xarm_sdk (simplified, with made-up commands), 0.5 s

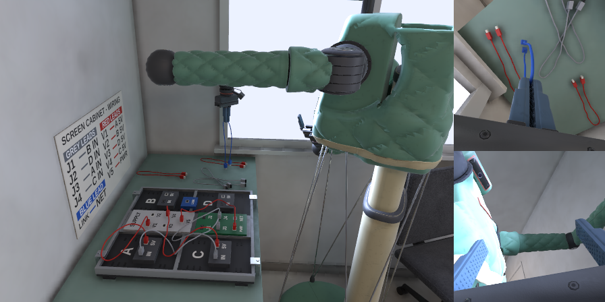R 244 -191 1178, 20 47 86, 98 -15 -14, 110. L 619 -48 1148, 0 1 -100, 38 93 1, 3. Base. Camera -108 1272 1664, 44 -80 -41, -88 -48 1
right.set_servo_cartesian([244.2, -190.6, 1177.9, -9.5, -29.1, -94.0])
right.set_gripper_position(850)
left.set_servo_cartesian([618.9, -47.8, 1147.6, 179.6, -0.2, 158.0])
left.set_gripper_position(22)
base.move(0.0, 0.0, 0.0)

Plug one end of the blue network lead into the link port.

right.set_servo_cartesian([244.6, -190.1, 1177.9, -9.4, -29.2, -94.0])
left.set_servo_cartesian([677.5, -35.2, 1083.2, 180.0, 0.0, 158.0])
left.set_gripper_position(0)
